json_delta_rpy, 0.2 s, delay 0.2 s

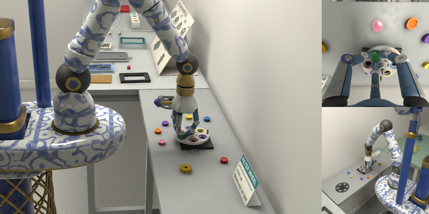R 422 -28 49, -1 0 -100, 49 87 0, 20, tips 0 -18 146, 15 9 147, -16 9 147. Base. Camera 161 -1380 817, 12 89 -44, 99 -12 4

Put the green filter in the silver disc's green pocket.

{"arm": {"position": {"x": 0.1, "y": 0.3, "z": -0.6}, "grip": 0.04, "thumb": {"thumb_x": 0.0, "thumb_y": -2.1, "thumb_z": 0.9}, "index": {"index_x": 2.3, "index_y": 2.1, "index_z": 1.2}, "middle": {"middle_x": -2.3, "middle_y": 2.5, "middle_z": 1.1}}}
